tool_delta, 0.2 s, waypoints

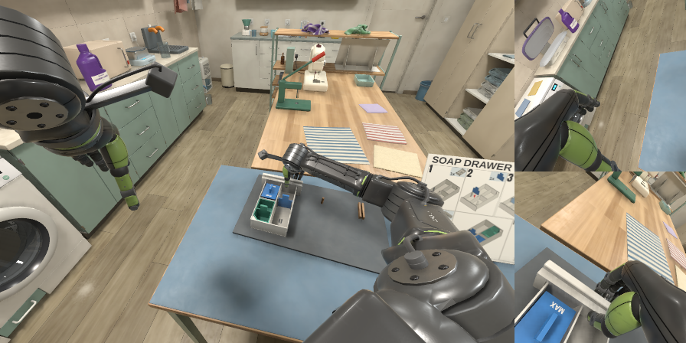R 118 563 592, -3 100 0, 25 1 97, 17, tips 15 28 124, 22 61 125, 4 61 124, -12 60 121, -27 59 109. L -220 241 256, 0 100 0, 55 0 -83, 96, tips 15 12 123, 21 -106 124, 4 -106 125, -13 -107 122, -28 -104 102. Base. Camera 628, 0 66 76, 100 0 0

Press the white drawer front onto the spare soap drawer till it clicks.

R500500499501500500486t501510498i500495499m500499500r499500500l500498499 L502498501500500500500 B500500500
